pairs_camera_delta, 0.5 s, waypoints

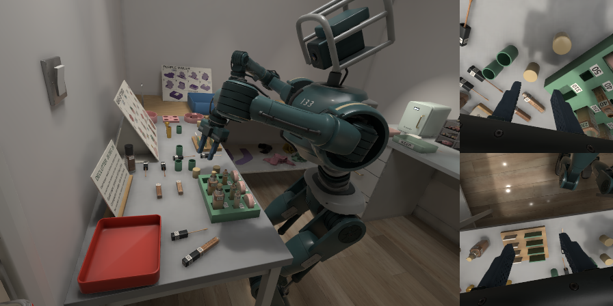R 23 -227 1109, -11 90 43, 37 44 -82, 68. L -94 2 895, -35 89 29, 74 46 -49, 46. Base. Camera 1305, 11 -90 -43

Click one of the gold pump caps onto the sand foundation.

R: position x=+0 y=+1 z=+0 | L: position x=-34 y=+33 z=+12 rotation rx=+13.1 ry=-16.8 rz=-22.0 | base forward=+0 left=+0 turn_left=+0.0
